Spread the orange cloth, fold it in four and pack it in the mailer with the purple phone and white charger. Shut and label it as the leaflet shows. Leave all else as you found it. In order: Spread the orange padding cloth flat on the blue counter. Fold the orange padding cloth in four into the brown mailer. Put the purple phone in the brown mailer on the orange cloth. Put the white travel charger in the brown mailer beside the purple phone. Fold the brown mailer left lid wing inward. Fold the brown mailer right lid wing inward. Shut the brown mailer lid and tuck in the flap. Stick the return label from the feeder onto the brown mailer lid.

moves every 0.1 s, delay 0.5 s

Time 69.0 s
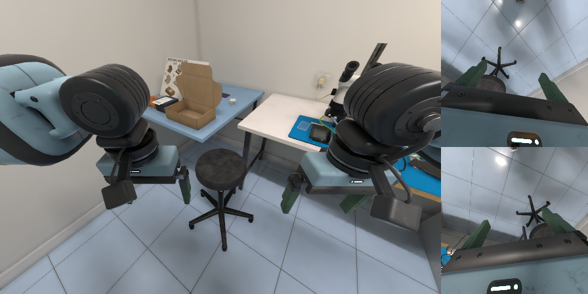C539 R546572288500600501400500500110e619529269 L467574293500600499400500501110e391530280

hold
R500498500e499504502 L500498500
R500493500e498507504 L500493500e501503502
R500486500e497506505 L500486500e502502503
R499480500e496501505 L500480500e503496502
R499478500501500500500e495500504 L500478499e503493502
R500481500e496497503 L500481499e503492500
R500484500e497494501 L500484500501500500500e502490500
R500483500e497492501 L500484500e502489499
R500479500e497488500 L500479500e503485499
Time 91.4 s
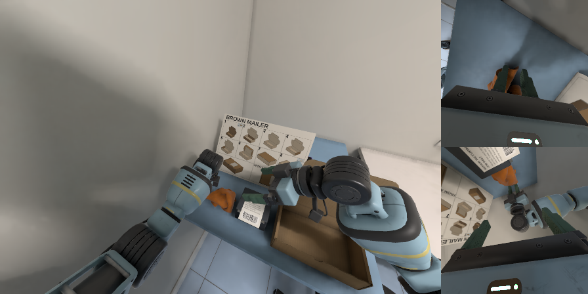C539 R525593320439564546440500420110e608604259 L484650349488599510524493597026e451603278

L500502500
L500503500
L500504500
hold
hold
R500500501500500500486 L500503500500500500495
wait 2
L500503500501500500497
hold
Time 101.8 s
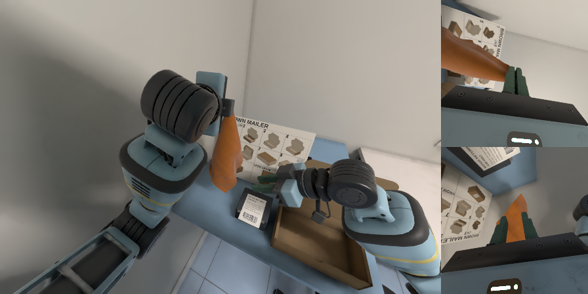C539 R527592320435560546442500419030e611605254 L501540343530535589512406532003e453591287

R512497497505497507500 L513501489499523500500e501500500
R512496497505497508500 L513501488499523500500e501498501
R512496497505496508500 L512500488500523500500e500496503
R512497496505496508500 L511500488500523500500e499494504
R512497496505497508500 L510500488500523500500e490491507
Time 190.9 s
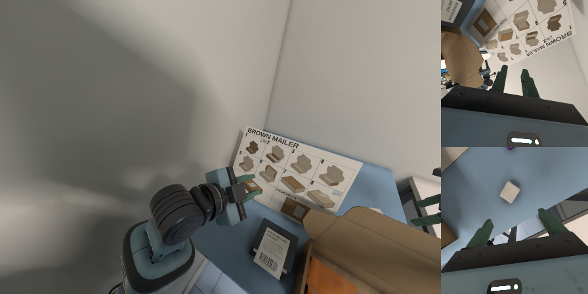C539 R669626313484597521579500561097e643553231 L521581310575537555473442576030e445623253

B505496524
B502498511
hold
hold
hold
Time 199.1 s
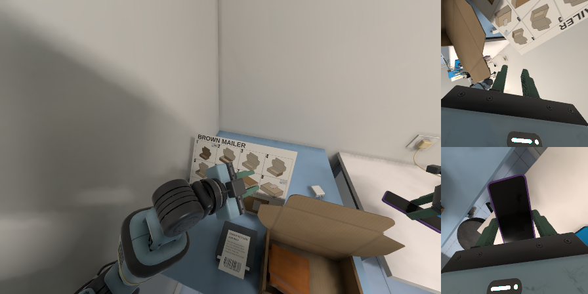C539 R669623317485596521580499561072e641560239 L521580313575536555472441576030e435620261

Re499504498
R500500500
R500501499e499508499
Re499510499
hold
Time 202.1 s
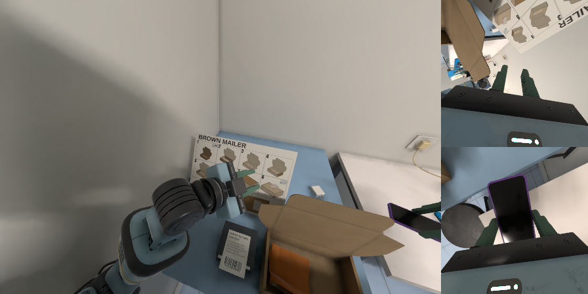C539 R660625304477594526546487588072e636585224 L522580313575536555472441576030e436620262

R471505465499469495500e501488472
R470505463498469495500e501485472
R469504462498469494500e501482471
R468505462498470494500e498485472
R467505462498470495500e495490474
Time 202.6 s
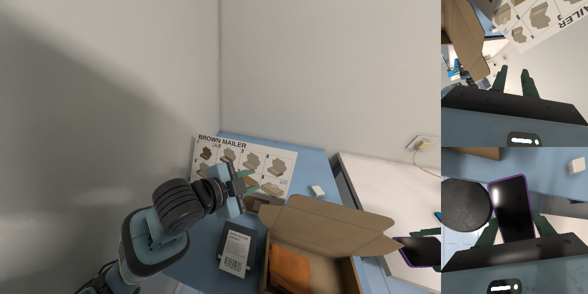C539 R646627285466592520490475596072e632592206 L522580313575536555472441576030e436620262

R468505462498470495500e495488475
R469505462498470494500e497482475
R470504464499470495500e497481478
R480503475499480497500e497488485
R492501491499492499500e499497495
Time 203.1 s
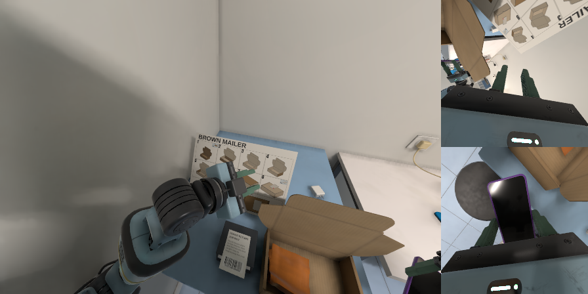C539 R631630267471596500441482578072e631585191 L522580313575536555472441576030e436620262

hold
hold
hold
R500499500
hold
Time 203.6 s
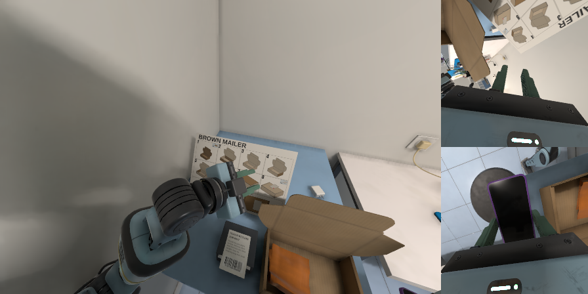C539 R615633248485598486408491538072e629577179 L522580313575536555472441576030e436620262

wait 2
Re498504500
Re493514499
Re489523500
R500499501e487526501
Re486526502
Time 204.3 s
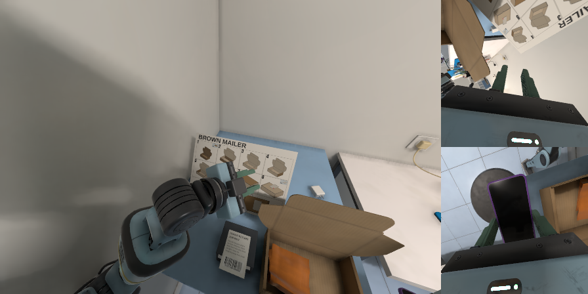C539 R615633248485598485408491537072e629577179 L522580313575536555472441576030e436620262

Re487523503
hold
hold
hold
R500500500
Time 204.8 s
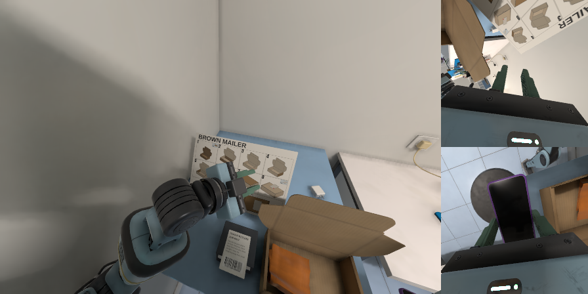C539 R615633248485598485408491538072e625586179 L522580313575536555472441576030e436620262

hold
R498500501500499500500
R488499507499491498500e515487510
R475499513498482497500e531472525
R468499515497477497500e535471538
R468500515497476497500
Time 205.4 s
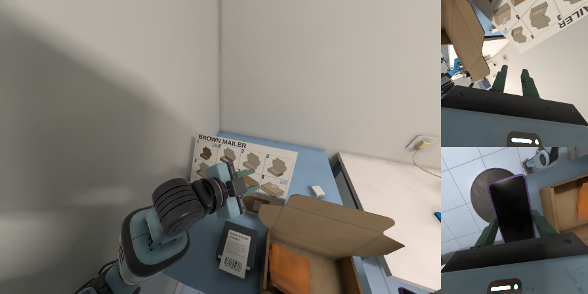C539 R615633248485598485408492538072e622592180 L522580313575536555472441576030e436620262

R472499514498478497500
R476499513499481498500
R478499511498483499500
R482499509498485499500
R486500507498487499500
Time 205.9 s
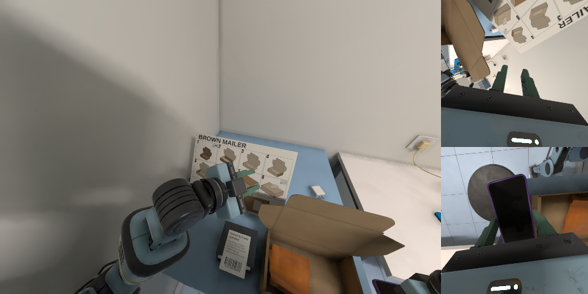C539 R604633254495597478401497511072e632583190 L522580313575536555472441576030e436620262

R486500507499488499500e491526518
R484500508499487499500e484540515
R480500509497484499500e480542523
R477500511497481498500e482529535
R477500512497481498500e488511542
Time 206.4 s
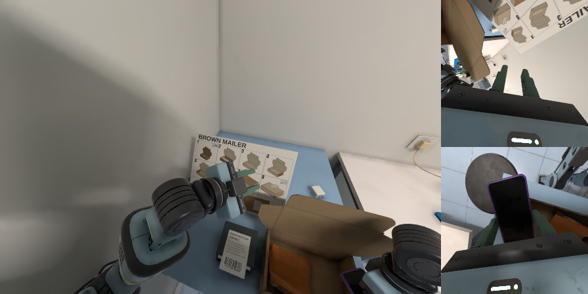C539 R593633259507596475402502478072e642572215 L522580313575536555472441576030e436620262

R478500511497483499500e491499544
R478501510497483499500e490495544
R476503511497481499500e485495547
R475504512496478498500e481494549
R476505512498476500500e481495541
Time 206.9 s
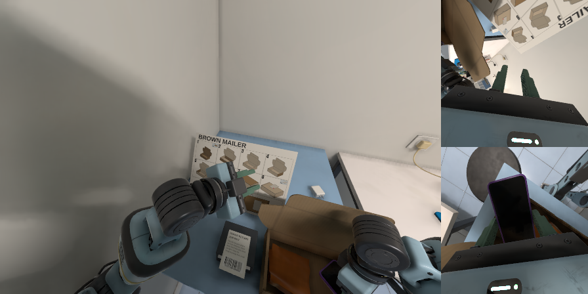C539 R583634264518595474413503451072e634589228 L522580313575536555472441576030e436620262

R479507512501476503500e485500525
R480512511503477507500e490505511
R479515512505477510500
R486511509504484508500
R494504503
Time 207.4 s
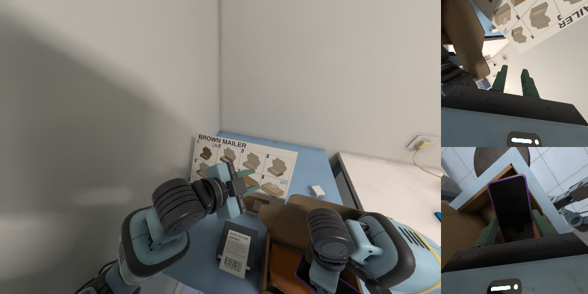C539 R570636270530593477437501423072e626588254 L522580313575536555472441576030e436620262

hold
hold
R497511501e497500504
R493522502e494501507
R493523502e493504505
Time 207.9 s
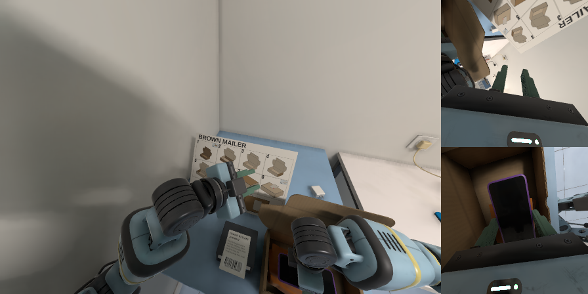C539 R561642275524597492469500405072e621589261 L522580313575536555472441576030e436620262

R495520502
R497518500
R499515500
R500508500
hold
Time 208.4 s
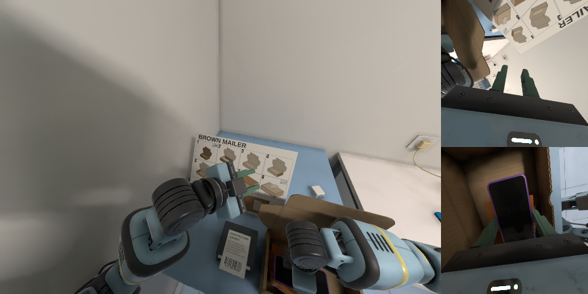C539 R559648276524597492469500405072e620590262 L522580313575536555472441576030e436620262

hold
hold
hold
R500501500500500500510
hold
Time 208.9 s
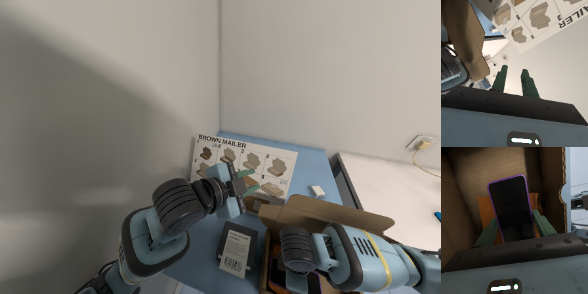C539 R558655277525597492468500405072e618593262 L522580313575536555472441576030e436620262

hold
hold
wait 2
R502485499
R507471498500501499500
R519467495500507496500
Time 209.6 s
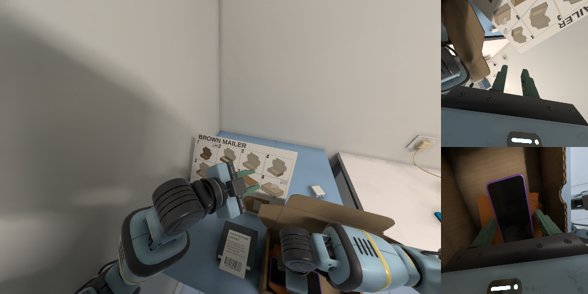C539 R558656276524597492468500405082e618593262 L522580313575536555472441576030e436620262

R531470490500513493500e521473496
R539476487500516493500e527468488
R544481485500518495500e530469473
R548487482501518498500e534466458
R552491480502518499500e535458448
R552494480502518500500e529457443
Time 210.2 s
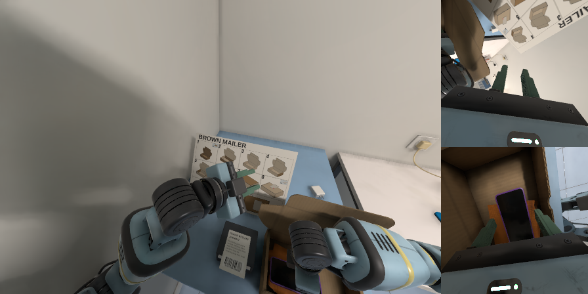C539 R564644275527596490462501408082e621588261 L522580313575536555472441576030e436620262

R550495482502518501500
R550497483502518501500
R549496486502517501500
R546494494503514502500
R545492504505511503500
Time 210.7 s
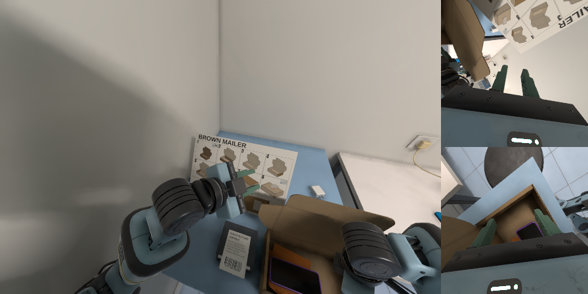C539 R589636265528594483434506425082e638569244 L522580313575536555472441576030e436620262

R542489516507506504500
R540487525508501505500
R537486532509498506500e498494487
R536485536510497507500
R533485539510497507500
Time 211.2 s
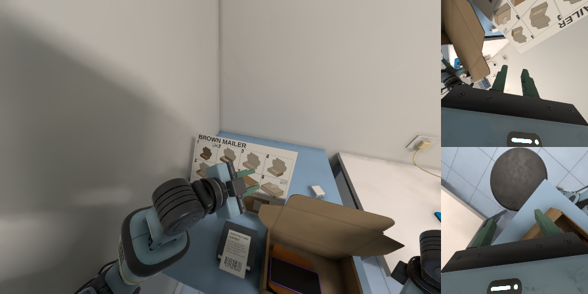C539 R615633259519596481414507449082e645545217 L522580313575536555472441576030e436620262

R527489539509499506500
R515495540507504505500
R504501540506510505500
R491507541504516505500
R481513542503520505500
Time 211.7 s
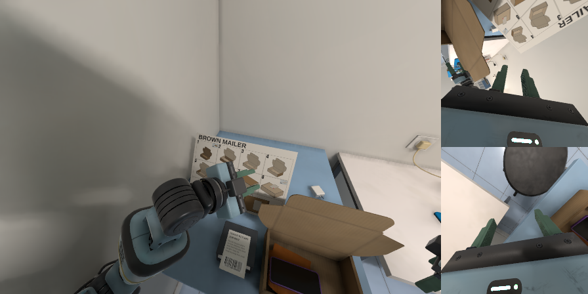C539 R637625274508600497413505450082e644537208 L522580313575536555472441576030e436620262

R475517543502521505500
R472518544502522506500
R472518544502522506500
R473517545502521505486
R477515546503514502500
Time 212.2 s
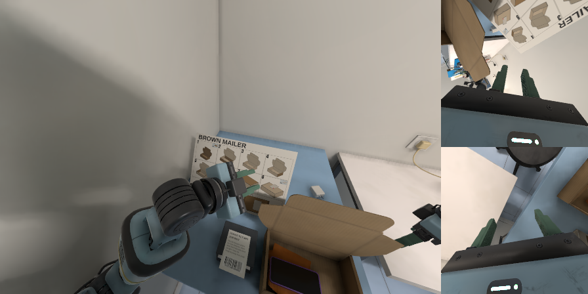C539 R640625296498600508406501466082e645545218 L522580313575536555472441576030e436620262

R479513548505505500500e485520538
R482512550506496497500
R485510552507490495500
R486510553507488494500
R488508550507488494500
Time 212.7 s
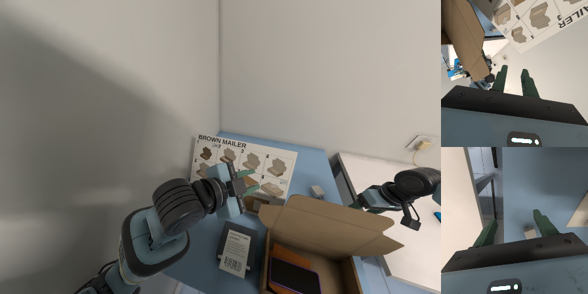C539 R625634321492599513401491505070e642560238 L522580313575536555472441576030e436620262

R493505531505492496500
hold
hold
R501499499
R500500500
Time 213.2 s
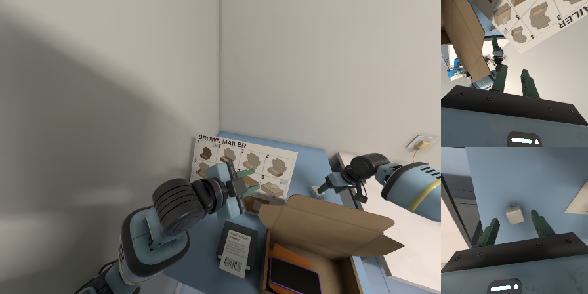C539 R617641348496597523400497493068e631571259 L522580313575536555472441576030e436620262

hold
hold
R500501501
hold
R500500500
hold
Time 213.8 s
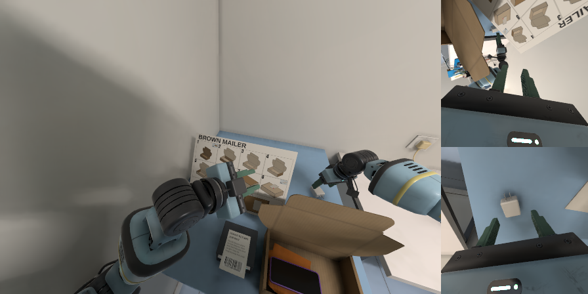C539 R616641353497596526401500488068e627573265 L522580313575536555472441576030e436620262

hold
R500510502
R501519504
R501523505
R501522506500501500500
R500521505
R500520504e491506508
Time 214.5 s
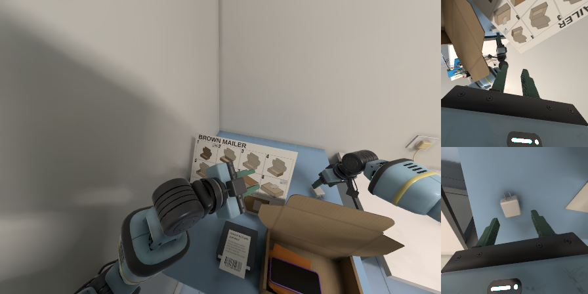C539 R616641354497596526401500488068e627573265 L522580313575536555472441576030e436620262

R501513503
hold
hold
R500500499500500500460
R500500499500500500460
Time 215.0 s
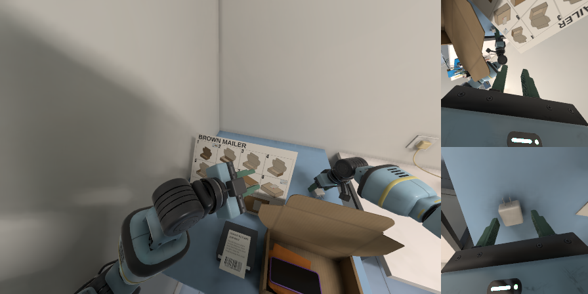C539 R616653356497597526401500489068e621579269 L522580313575536555472441576030e436620262

R500500500500500500460
R500500500500500500460
R500500500500500500490
R500500500500500500490
R500500500500500500490
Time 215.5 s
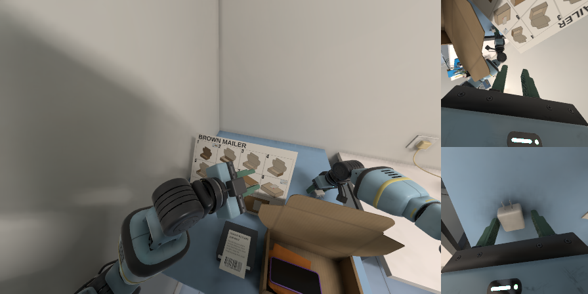C539 R616656357497597526401500489063e620579270 L522580313575536555472441576030e436620262

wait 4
R500488500
R500476500
R501469497
R500469493
R500468489
R500470487
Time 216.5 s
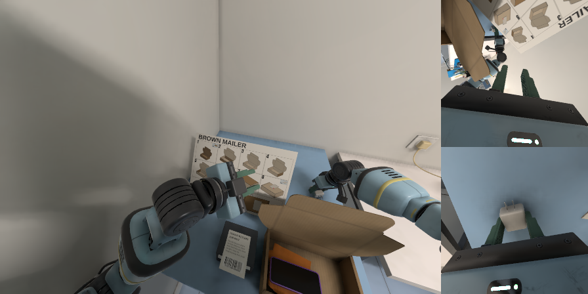C539 R616656357497597526401500489043e620579270 L522580313575536555472441576030e436620262

R500481491
R500494497
R500500500
hold
B499500499
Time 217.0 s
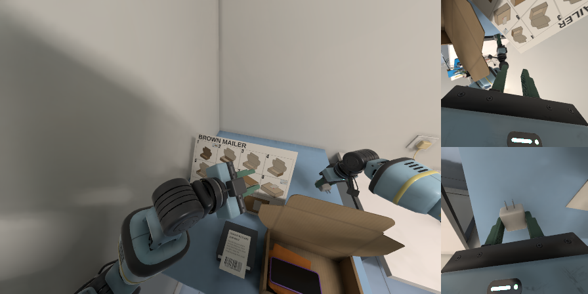C539 R616639353497596526401500489043e627573265 L522580313575536555472441576030e436620262

B492500490
B478499475
B463499459
B451500446
B445500438
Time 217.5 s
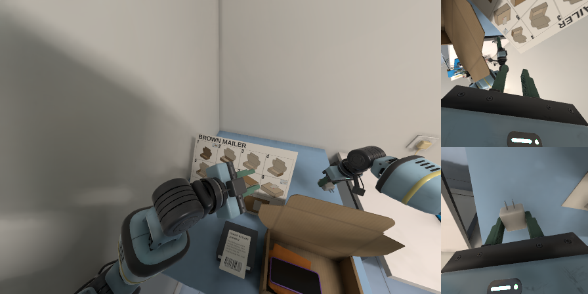C539 R616636352497597526401500489043e629570263 L522580313575536555472441576030e436620262

B444500436
B448500441
B457500452
B470500466
B486500483
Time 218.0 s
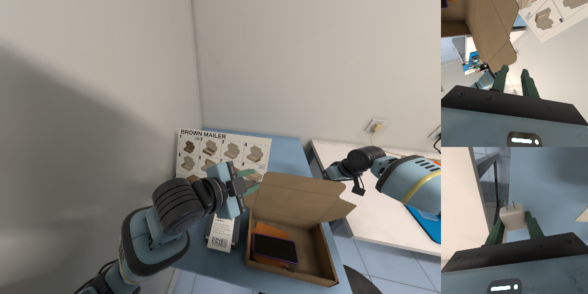C539 R616636352497597526401500489043e627570269 L522580313575536555473441576030e434620264

hold
hold
hold
hold
hold
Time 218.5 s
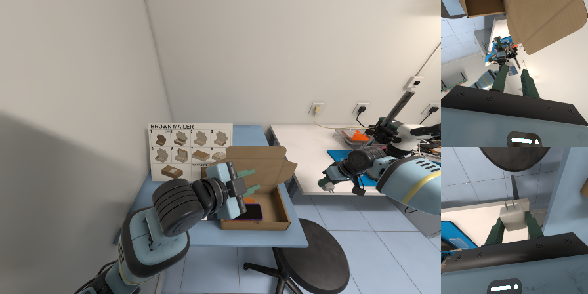C539 R616635352497596527401500489043e629571266 L522580314575535556472440575030e436620264

hold
hold
R485496486500503500500 L496492505495501502500
R469491472500506500500 L491485509491502505500
R464490470500506500500 L488486512490503506500
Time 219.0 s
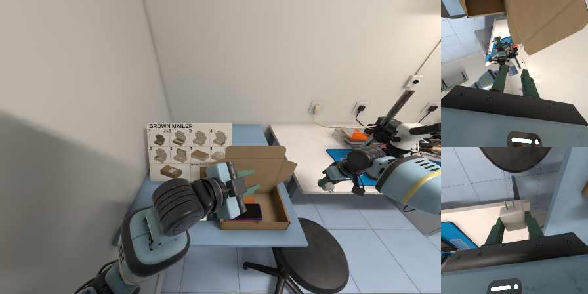C539 R616636352497597526401500489043e629571263 L522580313575536555472441576030e436620262

R464492475499506500500 L487492515490503506500
R461495481499505501500 L485497519490502505500
R457497487499503501500 L482502521491502505500
R452499494 L478508525491502504500
R449500500e483508524 L475512529492502504500
